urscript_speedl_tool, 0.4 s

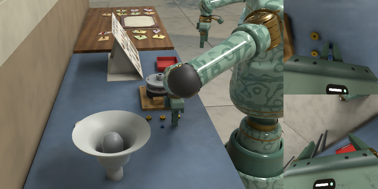R 344 552 1634, 0 100 0, -36 0 -93, 110. L 122 670 1008, 0 100 0, 8 0 -100, 14. Base. Camera 688, -1 47 88, 100 1 0

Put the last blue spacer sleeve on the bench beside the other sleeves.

speedl(in_tool([0.000, 0.000, 0.000, 0.00, 0.00, 0.00]), a=5) # right
rq_move(0) # right
speedl(in_tool([0.001, 0.000, 0.007, 0.00, 0.00, 0.00]), a=5) # left
rq_move(255) # left
set_base([0.000, 0.000, 0.000])
